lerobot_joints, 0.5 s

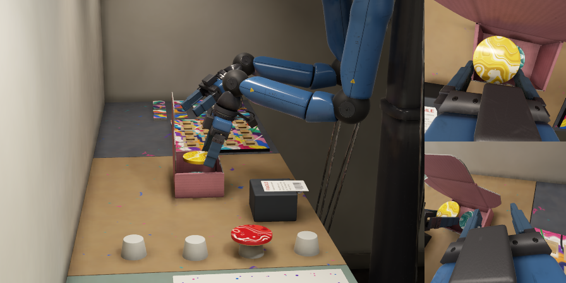R joints 7 -18 118 34 -51 -40, 493 -167 189, 78 34 -53, 41 -91 0, 66. L joints -29 -1 103 -9 -85 27, 464 44 102, 34 0 -94, -2 -100 -1, 92. Torso joints 831. Base. Camera 652 1876 717, -10 -95 -30, -99 11 0
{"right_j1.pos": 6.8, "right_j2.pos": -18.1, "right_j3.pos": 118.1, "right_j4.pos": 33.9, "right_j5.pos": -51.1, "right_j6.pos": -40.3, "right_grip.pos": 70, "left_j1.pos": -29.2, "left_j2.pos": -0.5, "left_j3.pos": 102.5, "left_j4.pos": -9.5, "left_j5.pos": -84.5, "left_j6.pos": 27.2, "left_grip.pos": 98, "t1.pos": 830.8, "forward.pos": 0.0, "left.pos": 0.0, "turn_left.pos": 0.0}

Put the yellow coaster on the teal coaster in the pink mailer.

{"right_j1.pos": 6.8, "right_j2.pos": -18.2, "right_j3.pos": 118.1, "right_j4.pos": 34.0, "right_j5.pos": -51.1, "right_j6.pos": -40.3, "right_grip.pos": 70, "left_j1.pos": -35.0, "left_j2.pos": 3.2, "left_j3.pos": 94.9, "left_j4.pos": -10.9, "left_j5.pos": -81.5, "left_j6.pos": 33.5, "left_grip.pos": 88, "t1.pos": 830.9, "forward.pos": 0.0, "left.pos": 0.0, "turn_left.pos": 0.0}
